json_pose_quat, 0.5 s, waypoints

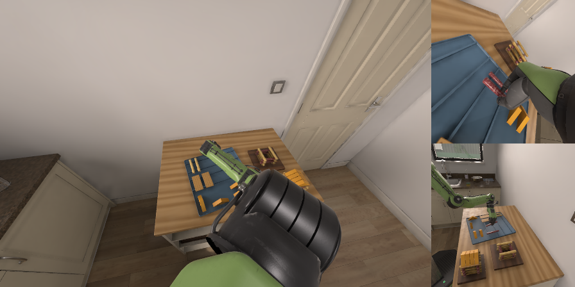R 349 -498 63, -21 11 -97, -45 -89 -1, 3, tips 15 34 124, 16 59 125, 6 44 66, -11 42 59. Base. Head -52 46. Camera 99 -64 793, 43 -55 -72, -79 -61 0
{"arm": {"position": [0.349, -0.498, 0.063], "rotation": [0.031, -0.966, 0.229, 0.118], "gripper": 0.003, "thumb": [0.015, 0.034, 0.124], "index": [0.016, 0.059, 0.125], "middle": [0.006, 0.044, 0.066], "ring": [-0.011, 0.042, 0.059]}, "base": [0.000, 0.000, 0.000], "head": [-0.909, 0.805]}

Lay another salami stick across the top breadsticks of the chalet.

{"arm": {"position": [0.323, -0.581, 0.095], "rotation": [-0.095, -0.994, 0.006, -0.056], "gripper": 0.000, "thumb": [0.016, 0.039, 0.122], "index": [0.017, 0.054, 0.123]}}
